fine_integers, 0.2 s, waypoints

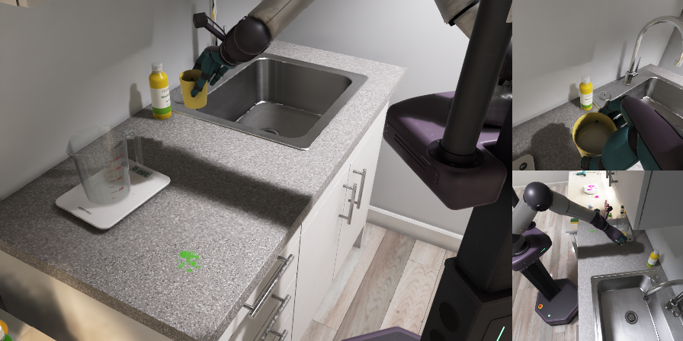R 464 494 1116, 12 54 -84, 98 -18 3, 55, tips 15 11 125, 21 81 125, 4 80 125, -12 75 122, -28 77 109. Camera -606 659 1642, 78 -23 -59, -28 -96 1
46389,49371,111616,-20807,-17458,-6481,5450,1481,1114,12457,2070,8084,12543,409,8044,12529,-1244,7477,12175,-2753,7705,10915

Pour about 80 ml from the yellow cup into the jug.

44318,54687,113895,-19577,-19175,-6332,3966,1586,2623,12292,2111,7080,12453,432,7504,12443,-1247,7510,12172,-2747,7730,10923
